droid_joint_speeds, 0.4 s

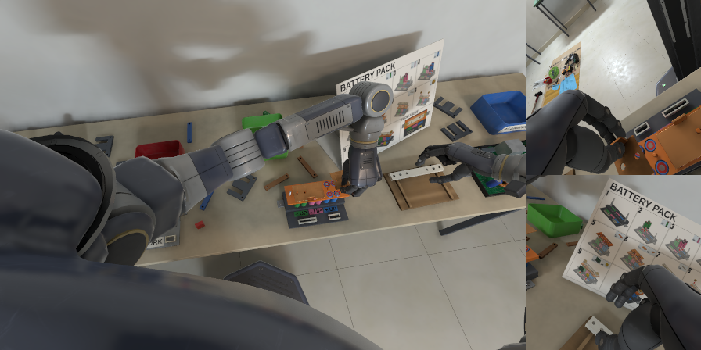R joints 54 55 -60 53 96 -78 -64, 560 -304 987, -6 34 -94, 62 75 23, 40, tips 15 19 124, 23 75 125, 6 74 125, -10 40 66, -21 39 59. L joints -13 55 -42 52 68 -104 -98, 427 -98 989, 4 4 -100, 87 50 5, 0, tips 14 -38 124, 24 -53 125, 6 -51 125, -10 -43 56, -22 -42 51. Torso joints 715. Base. Head 22 62. Camera 102 5 1557, 43 18 -88, 37 -93 -1

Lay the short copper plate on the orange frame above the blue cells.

[-0.06, 0.04, 0.04, -0.18, 0.05, -0.03, -0.11, 0.58, 0.000, 0.000, 0.000, 0.000, 0.000, 0.000, 0.000, 0.000, 0.000, 0.000, 0.000, 0.000, 0.000, 0.000, 0.000, -0.09, 0.07, 0.00, -0.17, 0.01, 0.04, -0.04, 1.00, 0.000, 0.000, 0.000, 0.000, 0.000, 0.000, 0.000, 0.000, 0.000, 0.000, 0.000, 0.000, 0.000, 0.000, 0.000, 0.000, -0.005, 0.008, 0.007, 0.00, 0.00]
